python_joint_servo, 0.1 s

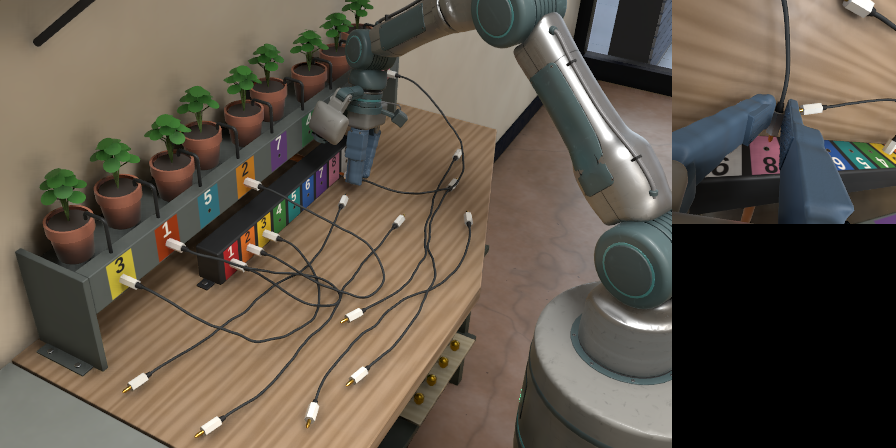R joints 23 43 82 16 64 -30, 605 -182 36, -4 28 -96, 3 96 28, 11. Torso joints 60. Base. Camera -8 1009 886, 39 -71 -58, -87 -49 1
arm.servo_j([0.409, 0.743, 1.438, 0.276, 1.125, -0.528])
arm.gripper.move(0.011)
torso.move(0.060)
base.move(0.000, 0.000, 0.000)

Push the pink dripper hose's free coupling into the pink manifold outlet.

arm.servo_j([0.406, 0.754, 1.421, 0.276, 1.130, -0.525])
arm.gripper.move(0.000)
